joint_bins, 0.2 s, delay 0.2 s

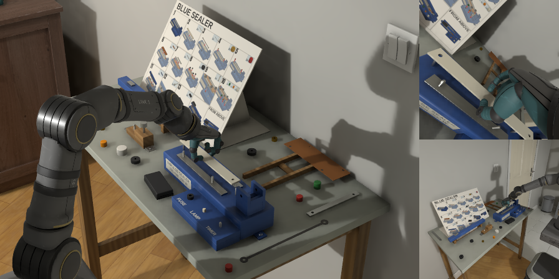R joints -31 16 -5 101 -33 32 52, 531 180 87, 5 -2 -100, 100 -5 5, 11, tips 16 23 92, 16 54 92, 5 37 53. Torso joints 418. Base. Camera -207 -973 1018, 46 71 -54, 84 -54 0

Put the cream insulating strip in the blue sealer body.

133 127 130 131 135 121 120 0 128 128 128 128 128 128 128 128 128 128 128 128 128
